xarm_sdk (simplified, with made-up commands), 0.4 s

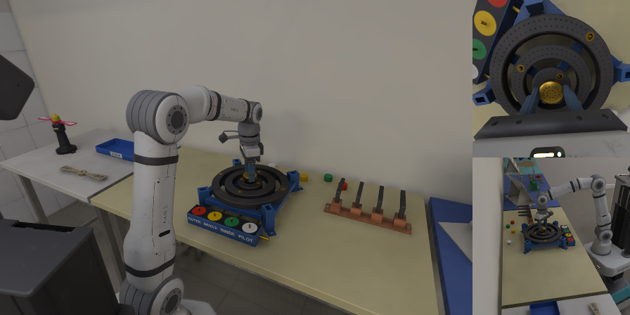R 494 -170 100, 0 0 -100, 94 35 0, 48. Base. Camera -313 -282 560, 88 17 -43, 17 -98 -4
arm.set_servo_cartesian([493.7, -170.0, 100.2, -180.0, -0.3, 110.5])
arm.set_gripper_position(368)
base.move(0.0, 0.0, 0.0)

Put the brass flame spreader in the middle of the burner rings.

arm.set_servo_cartesian([494.4, -169.4, 92.0, -180.0, -0.2, 110.5])
arm.set_gripper_position(274)
base.move(0.1, 0.0, 0.0)
